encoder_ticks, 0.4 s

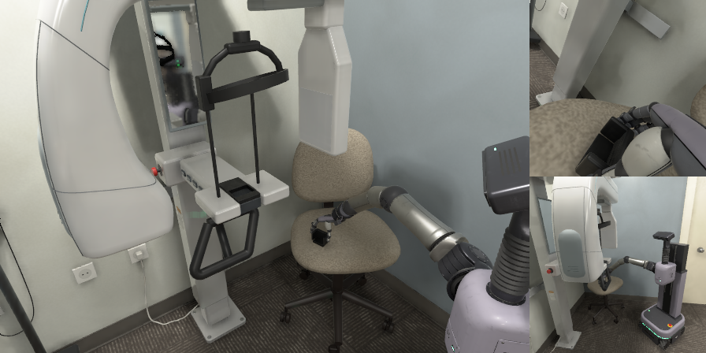R joints 119 53 -27 57 67 -34 -73, 465 -607 570, 19 19 -96, 85 -52 6, 71, tips 13 -1 105, 17 82 105, 3 82 106, -11 82 102. Torso joints 472. Camera 405 608 1483, 21 -87 -46, -98 -21 -5
3398,2650,1739,2697,2814,1662,1212,71,13,-1,105,17,82,105,3,82,106,-11,82,102,472

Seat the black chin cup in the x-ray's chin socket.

3498,2563,1649,2800,2793,1751,1201,81,13,-10,104,17,89,104,3,89,106,-11,90,102,472
